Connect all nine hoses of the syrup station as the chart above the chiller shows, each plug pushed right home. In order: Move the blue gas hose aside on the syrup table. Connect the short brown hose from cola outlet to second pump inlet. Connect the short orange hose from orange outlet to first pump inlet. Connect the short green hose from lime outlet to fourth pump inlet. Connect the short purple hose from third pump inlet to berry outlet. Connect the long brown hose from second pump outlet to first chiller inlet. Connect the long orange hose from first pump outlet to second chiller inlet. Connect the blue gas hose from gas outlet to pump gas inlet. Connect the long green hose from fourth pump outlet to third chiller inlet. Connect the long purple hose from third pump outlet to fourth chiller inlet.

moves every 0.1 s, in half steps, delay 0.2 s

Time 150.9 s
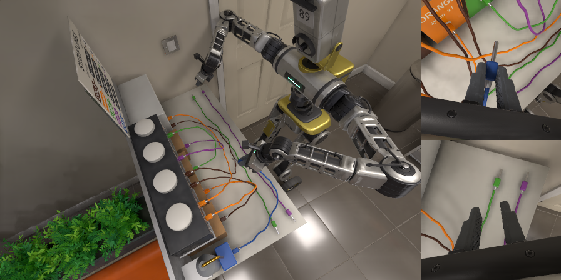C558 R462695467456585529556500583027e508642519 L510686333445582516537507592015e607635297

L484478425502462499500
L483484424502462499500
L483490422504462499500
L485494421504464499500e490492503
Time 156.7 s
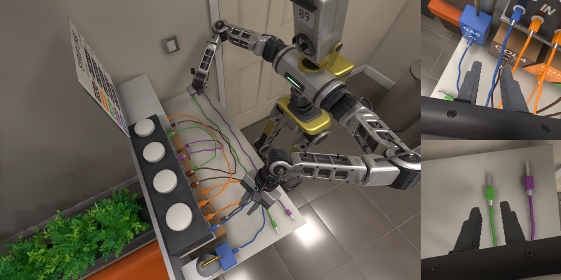C558 R450725475475586544586499551027e498650508 L515673289460583461430500571027e609628299

L580536530503462497500e530512495
L572544524503462497500e520526492
L566552520503464497500e512530492
L558562514503464497500
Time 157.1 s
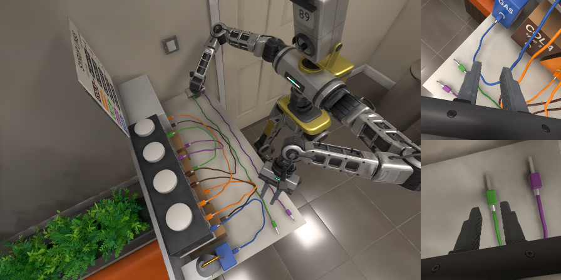C558 R449729476477586545589500546027e497650507 L533679296473585454413500550027e616631298

L553568511502462499500
L548572508502462499500
L545576505502464499500e493536492
L540582501502468499500
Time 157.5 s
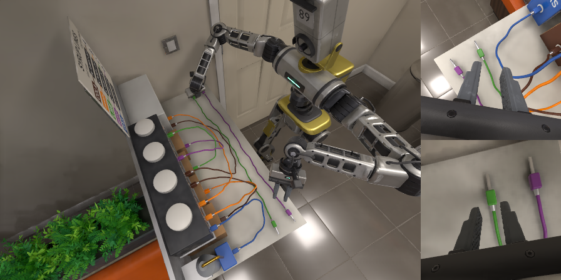C558 R449728476477586545589500546027e497650507 L544691299486586451404500527027e617635297

L534588494502474499500e492544494
L521588487500482500500e492542494
L509584481500490500500e492542494
L497576476e488532495
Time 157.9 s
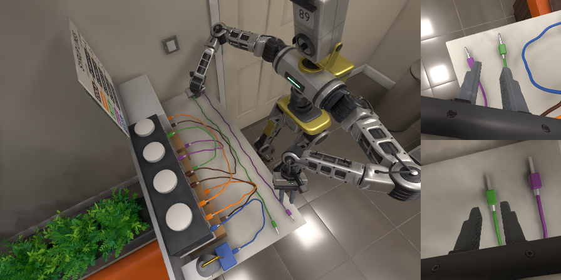C558 R449729476477586545589500546027e497651507 L553711299499586450400500502027e616646295

Re500502500 L486568473e480524498
L474548475e473516500
Re501504502 L468528476e471508500
L479512485e479498500
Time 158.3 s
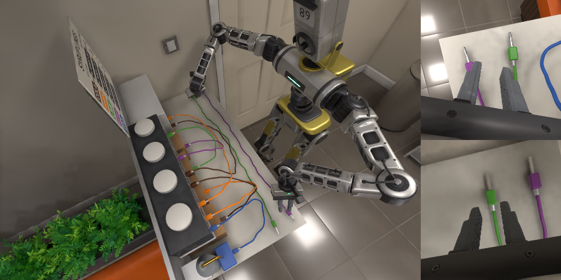C558 R449729476477586545589500546027e497651507 L552727293501586449400500499027e611651294

Le492496500
hold
hold
hold
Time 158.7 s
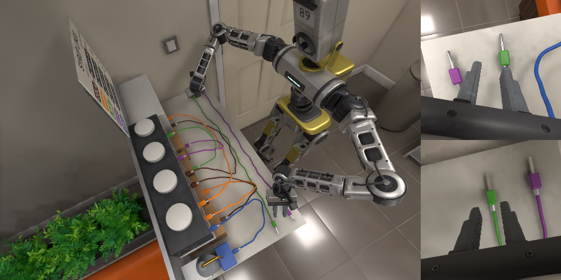C558 R449729476477586545589500546027e497651507 L548730291501586449400500499027e608651294

hold
hold
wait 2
R499510504498504501500 L489498499494496500500
R497522509498508501500 L480498498485490498503
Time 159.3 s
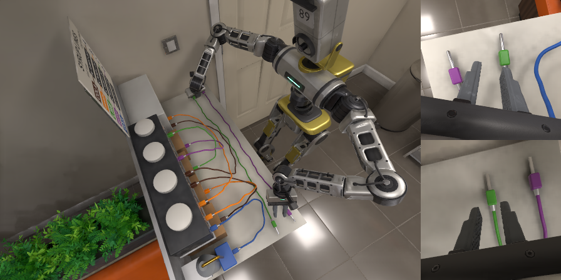C558 R449729476477586545589500546027e497651507 L548730291500586449400500499027e608651294

R492530515 L474504491479486498500
R491532517 L473512485477486499500
R492528515 L483526478485490498500
R495526512 L495538476494496500500
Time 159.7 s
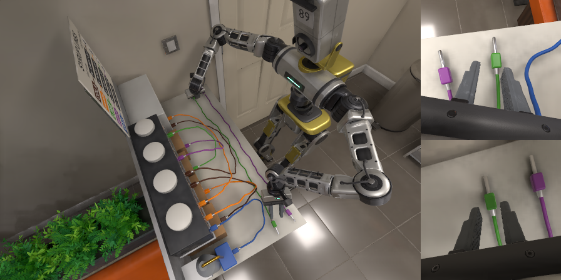C558 R448733479478587545590500543027e496652507 L544730290505580440400500491030e600652295

R497522509500500500500e498506499 L502540479e504532499
R498520507 L502534485
R497512503 L502518491
Re501508502 Le500498500
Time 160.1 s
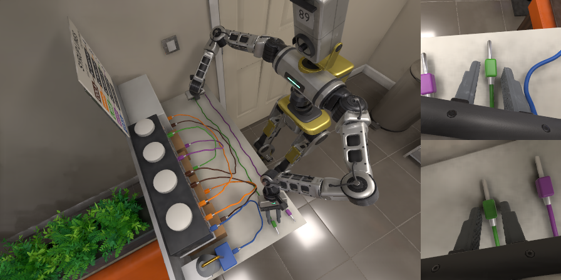C558 R446739481478587545590500543027e496654506 L543739285508577436401500488030e595658296

hold
L501500502
hold
R502500499500500500473 L500500500500500500470
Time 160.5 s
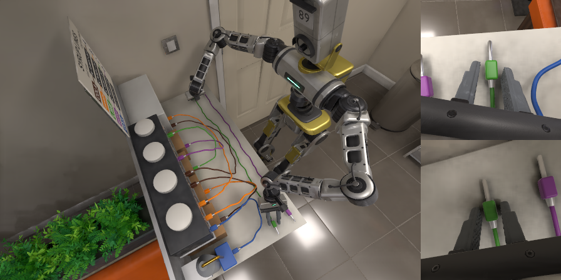C558 R446740482478587545590500543027e496655506 L543739284507577436401500488030e595658296

hold
hold
hold
hold
